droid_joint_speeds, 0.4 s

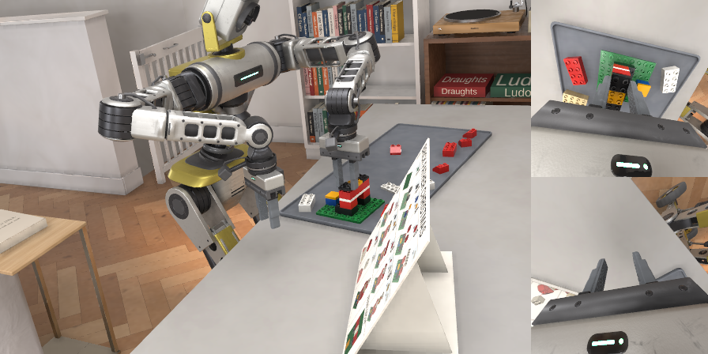R joints 113 66 -125 120 -88 74 -16, 371 -285 82, 0 0 -100, -92 40 0, 46. L joints 96 -1 -103 75 100 -79 -15, 444 -68 93, 0 0 -100, -100 -2 0, 31. Torso joints 352. Base. Camera 1234 -1235 717, -62 69 -38, 77 62 -13

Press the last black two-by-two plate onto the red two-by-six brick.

[0.00, -0.01, 0.00, -0.01, 0.01, 0.00, -0.01, 0.58, -0.05, -0.01, -0.02, -0.03, -0.04, 0.03, -0.01, 1.00, -0.001, 0.000, 0.000, 0.000]
